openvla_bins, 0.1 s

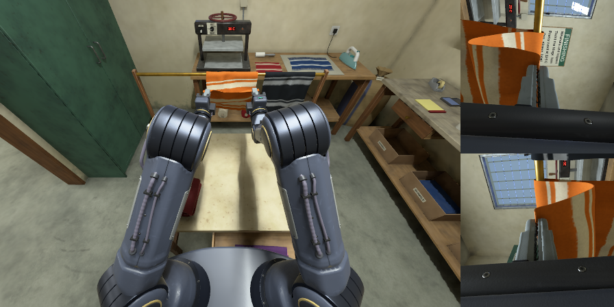R 101 -258 721, -6 -84 54, 0 54 84, 2. L -95 -255 727, 8 -84 54, 0 -54 -84, 2. Base. Head 0 50. Camera 1599, 0 -64 -77

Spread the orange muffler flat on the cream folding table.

128 122 116 125 128 128 1 128 121 115 124 129 129 1 128 128 128 128 128
